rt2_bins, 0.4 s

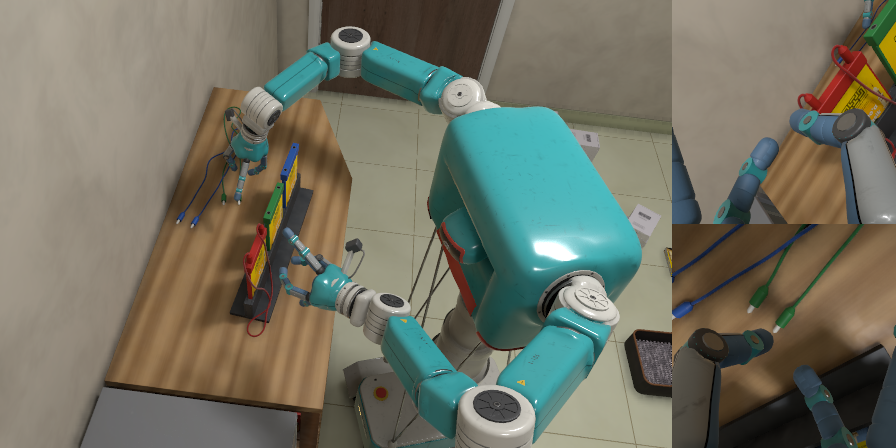R 525 -375 109, 23 -11 -97, -93 26 -25, 24, tips 0 -19 123, 97 0 108, 0 19 123, -97 0 108. L 477 33 265, 62 -75 -21, -77 -64 1, 16, tips 0 15 123, 96 0 108, 0 -15 123, -96 0 108. Base. Camera 589 669 1196, -18 -60 -78, -98 21 6

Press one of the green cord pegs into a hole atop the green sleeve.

0 125 119 114 133 123 152 205 128 128 128 128 128 128 128 128 128 128 128 128 128 128 128 128 128 128 223 128 128 128 128 128 128 128 128 128 128 128 128 128 128 128
